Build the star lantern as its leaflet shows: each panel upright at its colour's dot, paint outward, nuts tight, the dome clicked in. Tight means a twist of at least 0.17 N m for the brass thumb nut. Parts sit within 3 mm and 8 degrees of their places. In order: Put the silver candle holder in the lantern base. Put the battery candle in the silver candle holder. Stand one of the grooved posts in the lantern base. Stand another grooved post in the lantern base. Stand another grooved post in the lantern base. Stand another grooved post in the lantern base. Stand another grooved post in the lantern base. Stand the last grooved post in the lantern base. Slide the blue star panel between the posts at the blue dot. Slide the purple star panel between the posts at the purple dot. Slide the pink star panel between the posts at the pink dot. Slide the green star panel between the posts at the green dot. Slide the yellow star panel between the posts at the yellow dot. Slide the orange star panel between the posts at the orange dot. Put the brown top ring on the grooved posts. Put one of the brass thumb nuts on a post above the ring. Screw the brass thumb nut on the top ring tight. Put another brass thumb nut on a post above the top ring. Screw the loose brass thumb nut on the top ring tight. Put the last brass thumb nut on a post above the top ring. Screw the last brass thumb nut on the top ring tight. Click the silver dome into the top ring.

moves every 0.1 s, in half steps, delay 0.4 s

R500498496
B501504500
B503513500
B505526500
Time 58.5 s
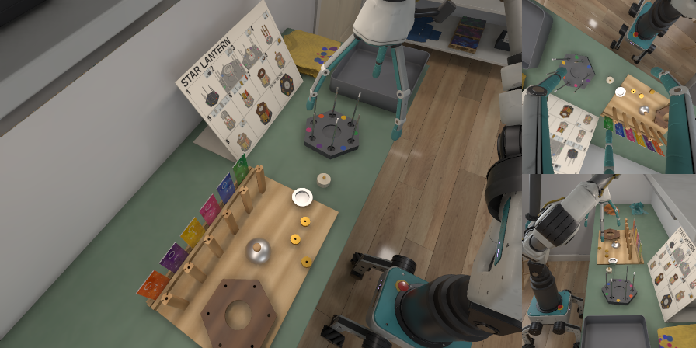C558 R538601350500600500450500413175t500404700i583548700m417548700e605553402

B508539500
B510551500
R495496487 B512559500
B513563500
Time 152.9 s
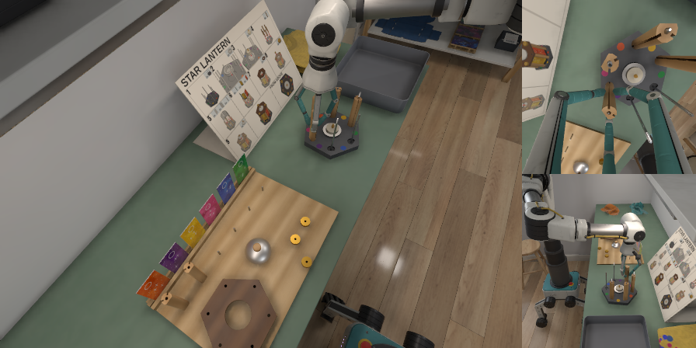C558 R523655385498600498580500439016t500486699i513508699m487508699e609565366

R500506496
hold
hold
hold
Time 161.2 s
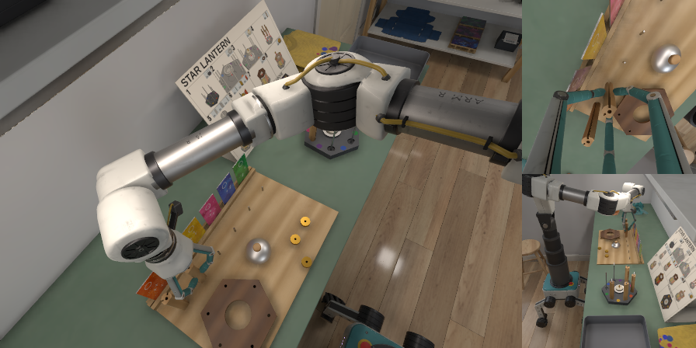C558 R448657282500600500586500448016t500486699i513508699m488508699e521577332

R558362550500504498500
R572368563500504498500
R587396577500504498500
R600428590500504498500
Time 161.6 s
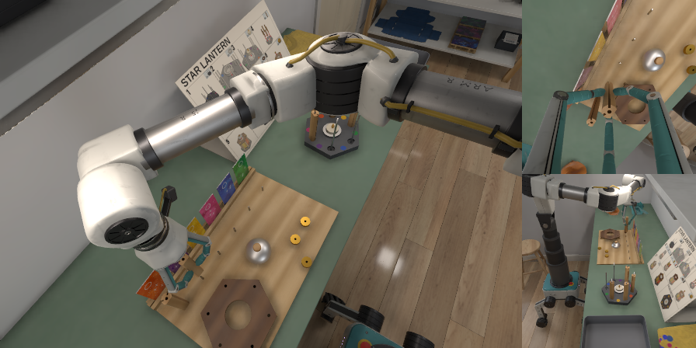C558 R450642284499600500585500448016t500486699i513508699m487507699e522571334

R613460601500504498500
R620482606500504498500
R622492610500504498500
R624498610500504498500
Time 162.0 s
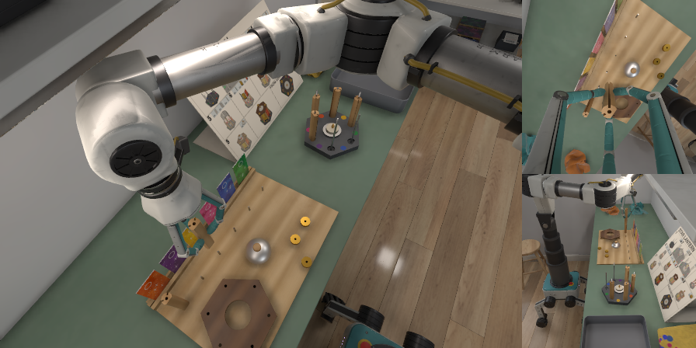C558 R461622295499600500584501446016t500486699i513508699m487507699e531561345

R622498610500504498500e656496553
R622498608500504498500
R622496608500504498500
R622496608500504498500
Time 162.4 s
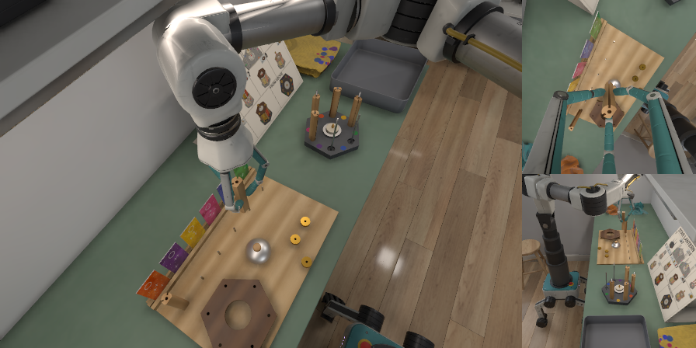C558 R480619313499600500583501444016t500486699i513508699m487507699e552560358

R622496610500504498500
R622498610500504498500
R622498610500504498500
R622498608502504500500
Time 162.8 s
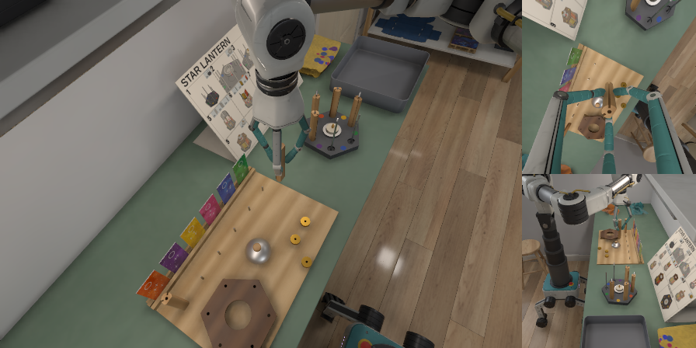C558 R500619331499600500582500442016t500486699i513508699m487507699e578559366

R622496608502504500500
R622498608502504500500
R620496606502504498500
R613498601m520490492
